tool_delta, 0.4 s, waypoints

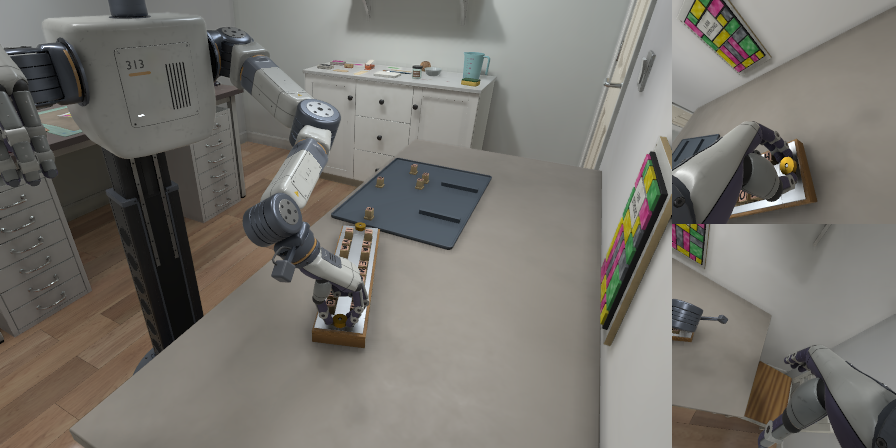R -347 172 447, 0 100 0, 73 0 -69, 96, tips 15 -12 123, 21 106 124, 4 106 125, -13 107 122, -28 104 102. L 8 522 565, 0 100 0, -100 0 -7, 22, tips 15 -30 125, 24 -66 126, 7 -67 125, -10 -40 66, -21 -39 60. Base. Camera 1434, 0 50 86, 100 -1 0

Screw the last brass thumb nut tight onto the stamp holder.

R500500500 L500500500500500500481t502480493i499510497m499513496r500500495l500500497 B500500500
